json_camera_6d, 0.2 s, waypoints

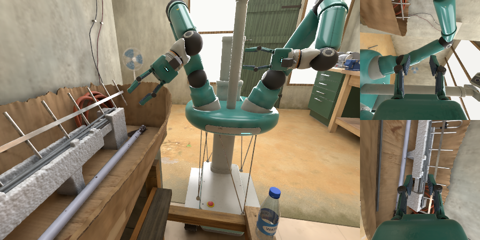R -124 -74 502, -69 71 -14, -63 -68 -37, 36. L 254 -230 640, -92 -14 36, -2 -92 -40, 48. Camera 1117, -1 -93 -37
{"right": {"position": [-0.124, -0.074, 0.502], "rotation": [0.359, 0.167, -0.918, -0.631, -0.682, -0.371], "gripper": 0.036}, "left": {"position": [0.254, -0.230, 0.640], "rotation": [-0.390, 0.377, -0.840, -0.017, -0.915, -0.402], "gripper": 0.048}}

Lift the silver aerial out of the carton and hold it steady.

{"right": {"position": [-0.234, -0.062, 0.529], "rotation": [0.330, 0.167, -0.929, -0.475, -0.821, -0.316], "gripper": 0.036}, "left": {"position": [0.253, -0.229, 0.639], "rotation": [-0.390, 0.377, -0.840, -0.017, -0.915, -0.403], "gripper": 0.047}}
